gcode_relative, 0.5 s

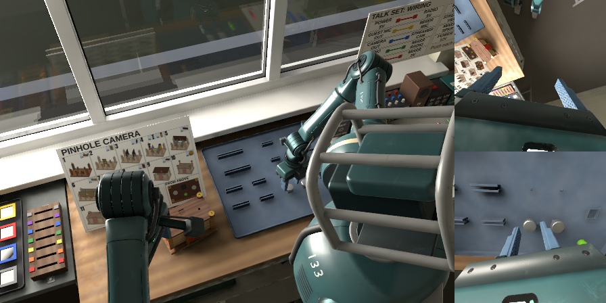R 215 -448 53, 1 1 -100, -64 -77 -1, 41. L 390 147 566, 0 0 -100, 0 100 0, 110. Base. Camera 171 393 1226, 19 -60 -77, -96 -28 -2

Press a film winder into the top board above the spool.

T1 G91 G1 X0.4 Y-0.1 Z-14.1
